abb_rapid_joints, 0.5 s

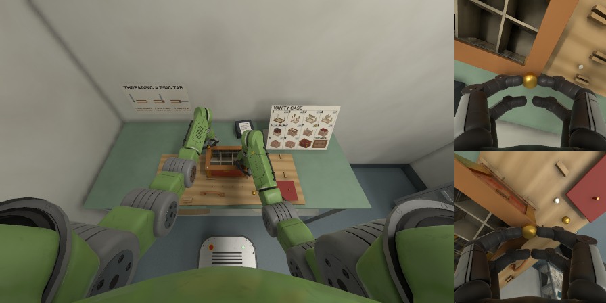R joints -13 -2 37 69 134 134 -79, 486 -91 131, -4 5 -100, -74 -67 0, 18, tips 19 -18 130, 18 16 129, -18 8 126, -18 -8 126. L joints -9 39 8 45 144 107 85, 651 119 130, 6 2 -100, -35 94 0, 19, tips 19 17 130, 18 -18 130, -18 -13 129, -18 11 129. Torso joints 842. Base. Head 0 56. Camera 106 0 877, 56 0 -83, 0 -100 0
T_ROB_R: MoveAbsJ [-12.8,-2.2,37.4,69.0,133.7,134.2,-78.5], vmax, fine, tool0;
T_ROB_R: g_MoveTo 17.8;
T_ROB_R: Set_thumb [18.8,-17.6,129.6];
T_ROB_R: Set_index [18.4,16.2,129.4];
T_ROB_R: Set_middle [-18.4,8.0,125.8];
T_ROB_R: Set_ring [-18.4,-8.1,125.8];
T_ROB_L: MoveAbsJ [-8.6,39.3,7.8,44.6,144.2,107.4,85.0], vmax, fine, tool0;
T_ROB_L: g_MoveTo 18.5;
T_ROB_L: Set_thumb [18.5,16.6,130.0];
T_ROB_L: Set_index [18.4,-17.9,129.9];
T_ROB_L: Set_middle [-18.4,-12.8,128.5];
T_ROB_L: Set_ring [-18.4,11.2,128.8];
Set_torso [842.4];
Set_base [0.0,0.0,0.0];
Set_head [0.0,56.0];

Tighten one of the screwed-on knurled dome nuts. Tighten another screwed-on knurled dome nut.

T_ROB_R: MoveAbsJ [-12.8,2.7,27.4,76.2,135.6,131.1,-12.9], vmax, fine, tool0;
T_ROB_R: g_MoveTo 2.5;
T_ROB_R: Set_thumb [18.9,-11.6,128.1];
T_ROB_R: Set_index [18.4,8.3,126.9];
T_ROB_R: Set_middle [-18.4,7.8,127.6];
T_ROB_R: Set_ring [-18.4,-7.9,127.5];
T_ROB_L: MoveAbsJ [-8.8,37.5,12.0,41.5,148.2,106.7,21.3], vmax, fine, tool0;
T_ROB_L: g_MoveTo 2.6;
T_ROB_L: Set_thumb [18.5,9.5,126.9];
T_ROB_L: Set_index [18.4,-6.5,125.8];
T_ROB_L: Set_middle [-18.4,-5.0,125.7];
T_ROB_L: Set_ring [-18.4,3.4,125.6];
Set_head [0.2,56.0];
